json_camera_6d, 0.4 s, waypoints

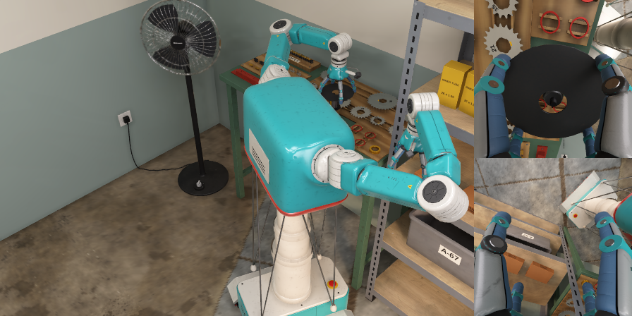R 520 20 1491, 6 77 64, -31 -59 74, 126, tips 0 -73 123, 72 0 123, 0 72 123, -72 0 123. L 403 -268 2015, 7 77 64, 7 64 -77, 126, tips 0 72 123, 72 0 123, 0 -72 123, -72 0 123. Base. Camera 1263, -7 -77 -64
{"right": {"position": [0.520, 0.020, 1.491], "rotation": [-0.948, 0.248, -0.202, -0.313, -0.594, 0.741], "gripper": 0.126, "thumb": [0.000, -0.073, 0.123], "index": [0.072, 0.000, 0.123], "middle": [0.000, 0.072, 0.123], "ring": [-0.072, 0.000, 0.123]}, "left": {"position": [0.403, -0.268, 2.015], "rotation": [0.995, -0.100, 0.014, 0.074, 0.635, -0.769], "gripper": 0.126, "thumb": [0.000, 0.072, 0.123], "index": [0.072, 0.000, 0.123], "middle": [0.000, -0.072, 0.123], "ring": [-0.072, 0.000, 0.123]}, "base": [0.000, 0.000, 0.000]}

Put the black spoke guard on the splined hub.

{"right": {"position": [0.520, 0.020, 1.491], "rotation": [-0.947, 0.250, -0.200, -0.313, -0.592, 0.742], "gripper": 0.126, "thumb": [0.000, -0.073, 0.123], "index": [0.072, 0.000, 0.123], "middle": [0.000, 0.072, 0.123], "ring": [-0.072, 0.000, 0.123]}, "left": {"position": [0.402, -0.267, 2.016], "rotation": [0.987, -0.144, 0.068, 0.144, 0.626, -0.767], "gripper": 0.116, "thumb": [0.000, 0.063, 0.126], "index": [0.058, 0.004, 0.127], "middle": [0.000, -0.059, 0.127], "ring": [-0.058, 0.004, 0.127]}, "base": [0.000, 0.000, 0.000]}
